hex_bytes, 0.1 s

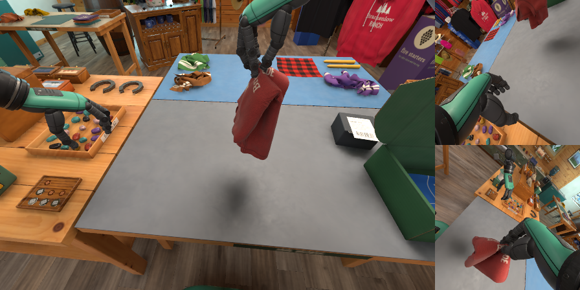R 73 154 343, 0 100 -1, -98 0 19, 0, tips 15 38 125, 24 50 126, 5 51 125, -13 47 121, -28 49 109. L -311 302 317, 0 100 0, -72 0 -70, 60, tips 15 -9 124, 21 -84 125, 4 -85 125, -13 -85 121, -28 -87 109. Base. Head 6 40. Camera 505, -1 73 68, 100 1 0

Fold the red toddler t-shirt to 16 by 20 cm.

800800800800800800FFF8008008008008008008008008008008008008008008008008008008008008005F4800800800800800800800800800800800800800800800800800800800800
